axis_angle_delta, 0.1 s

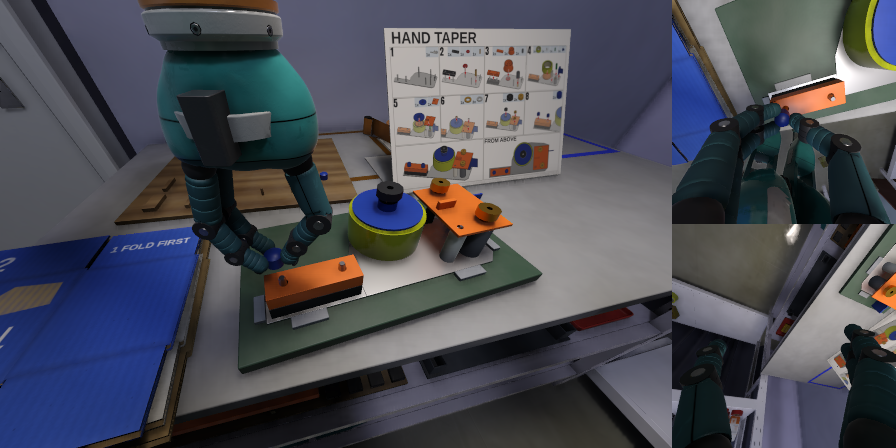R 343 -250 275, 32 -12 -94, 35 94 0, 126, tips 0 -75 146, 12 74 147, -12 74 147. L 283 157 103, -1 0 -100, 43 -90 0, 8, tips 0 14 146, 12 -12 147, -12 -11 147. Base. Head 28 40. Camera 183 40 254, 68 36 -64, 47 -88 0

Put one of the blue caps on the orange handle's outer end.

right position: 0.0 0.0 0.0
left position: -0.3 -0.1 -0.5; rotation: -0.37 0.93 -0.08 0.3; gripper: 0.0; thumb: 0.0 -0.7 -0.2; index: 0.0 0.6 -0.2; middle: 0.0 0.5 -0.2
base: 0.0 0.0 0.0
head: 0.0 -0.1
